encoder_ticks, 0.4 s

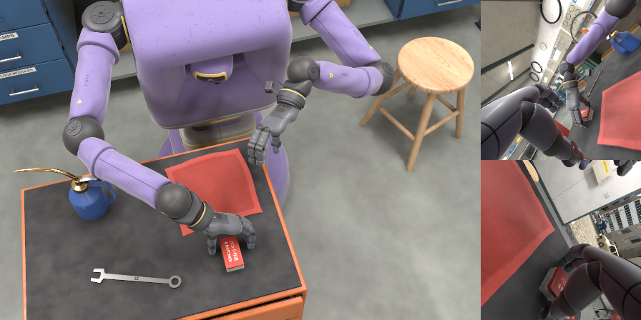R joints 92 23 -76 67 94 -57 -59, 682 -80 865, 37 0 -93, 0 100 0, 72, tips 17 -4 106, 26 84 107, 7 84 107. L joints 69 31 -47 127 37 -68 23, 540 45 985, 49 -24 -84, -54 68 -51, 72, tips 17 4 106, 26 -84 107, 7 -84 107. Torso joints 215. Camera 1178 -136 1955, -55 10 -83, 25 97 -4
3091,2309,1189,2811,3117,1405,1373,72,17,-4,106,26,84,107,7,84,107,2833,2403,1513,3494,2472,1269,2312,72,17,4,106,26,-84,107,7,-84,107,215

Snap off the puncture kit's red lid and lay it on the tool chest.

3099,2309,1192,2814,3118,1396,1378,72,17,-4,106,26,84,107,7,84,107,2833,2403,1513,3494,2472,1269,2312,72,17,4,106,26,-84,107,7,-83,106,215
